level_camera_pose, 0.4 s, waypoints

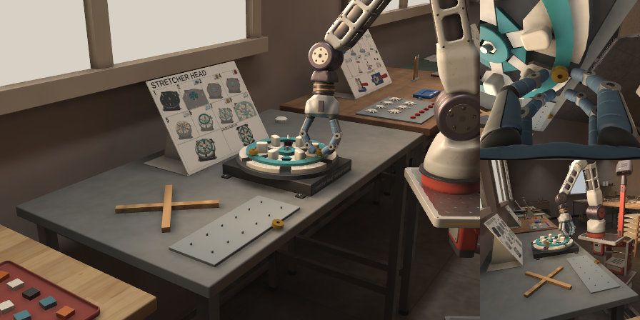R 211 487 1424, -7 97 -23, 97 1 -26, 33, tips 18 -24 146, 18 25 147, -18 15 143, -18 -15 143. Base. Camera 584, -1 34 94, 100 2 0
R553622606493597477597501474033t500500500i500500500m500500500r500500500 B500500500

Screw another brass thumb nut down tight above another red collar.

R555618606506597477596500527032i500499500m500509503r500492503
